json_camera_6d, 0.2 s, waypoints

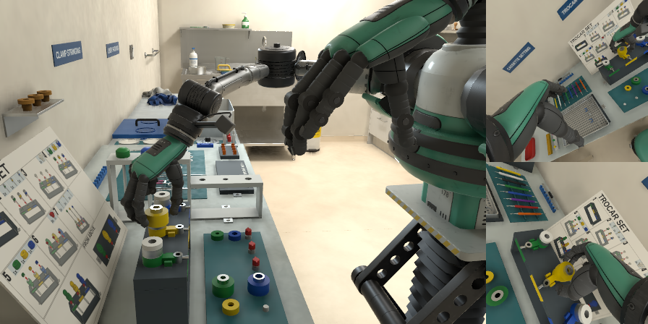R -153 92 729, -2 95 33, -76 19 -61, 48, tips 15 15 124, 24 78 125, 6 78 125, -10 40 65, -22 39 59. L 109 -25 405, -2 95 32, 99 -2 11, 96, tips 15 12 123, 21 -106 124, 4 -106 125, -13 -107 122, -28 -104 102. Base. Camera 483, 2 -95 -32
{"right": {"position": [-0.153, 0.092, 0.729], "rotation": [0.644, 0.262, -0.719, -0.765, 0.194, -0.615], "gripper": 0.048, "thumb": [0.015, 0.015, 0.124], "index": [0.024, 0.078, 0.125], "middle": [0.006, 0.078, 0.125], "ring": [-0.010, 0.040, 0.065], "little": [-0.022, 0.039, 0.059]}, "left": {"position": [0.109, -0.025, 0.405], "rotation": [-0.108, -0.322, 0.940, 0.994, -0.017, 0.108], "gripper": 0.096, "thumb": [0.015, 0.012, 0.123], "index": [0.021, -0.106, 0.124], "middle": [0.004, -0.106, 0.125], "ring": [-0.013, -0.107, 0.122], "little": [-0.028, -0.104, 0.102]}, "base": [0.000, 0.000, 0.000]}

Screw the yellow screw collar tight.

{"right": {"position": [-0.154, 0.093, 0.729], "rotation": [0.888, 0.164, -0.430, -0.460, 0.273, -0.845], "gripper": 0.048, "thumb": [0.015, 0.016, 0.124], "index": [0.024, 0.078, 0.125], "middle": [0.006, 0.079, 0.125], "ring": [-0.010, 0.040, 0.066], "little": [-0.021, 0.039, 0.059]}, "left": {"position": [0.109, -0.024, 0.405], "rotation": [-0.108, -0.322, 0.941, 0.994, -0.018, 0.108], "gripper": 0.096, "thumb": [0.015, 0.012, 0.123], "index": [0.021, -0.106, 0.124], "middle": [0.004, -0.106, 0.125], "ring": [-0.013, -0.107, 0.122], "little": [-0.028, -0.104, 0.102]}, "base": [0.000, 0.000, 0.000]}
